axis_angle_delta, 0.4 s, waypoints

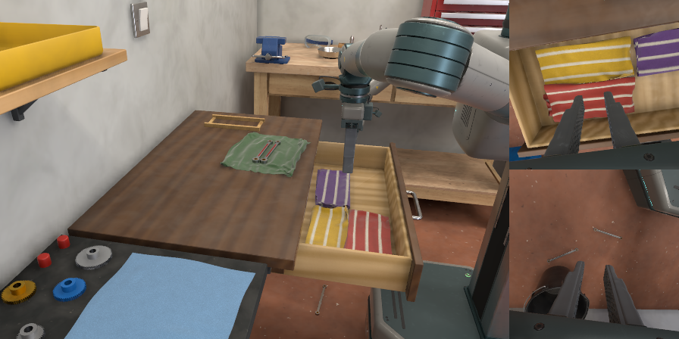R 402 -471 597, 9 26 -96, -9 96 25, 30. L 427 229 882, -3 2 -100, -1 -100 -2, 30. Base. Camera 461 1190 1333, 19 -88 -45, -98 -21 1

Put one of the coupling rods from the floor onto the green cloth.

right position: 0.0 0.0 -11.0; rotation: -0.93 -0.36 -0.01 0.1
left position: 0.0 0.0 0.1; rotation: -0.27 0.94 0.22 0.1
base: 0.0 0.0 0.0
